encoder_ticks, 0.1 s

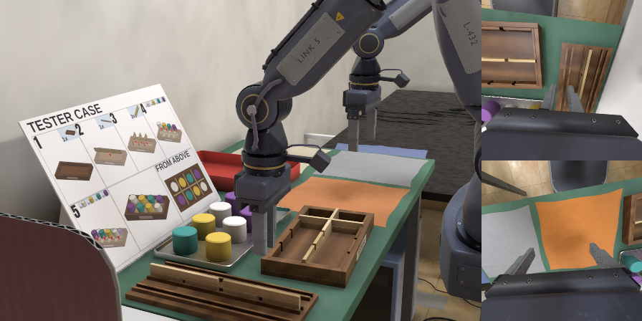R joints -10 24 1 111 -26 52 28, 412 -169 129, 0 0 -100, 0 100 0, 110. L joints 10 21 -12 112 -21 42 -1, 392 351 83, 1 0 -100, -9 100 0, 22. Torso joints 495. Base. Camera -7 1102 472, 48 -83 -28, -87 -50 -2
1934,2317,2058,3314,1755,2639,2367,110,2160,2283,1909,3317,1805,2530,2037,22,495,0,0,2048

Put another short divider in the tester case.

1934,2317,2058,3314,1755,2639,2368,110,2207,2287,1906,3284,1818,2541,1971,22,495,0,0,2048
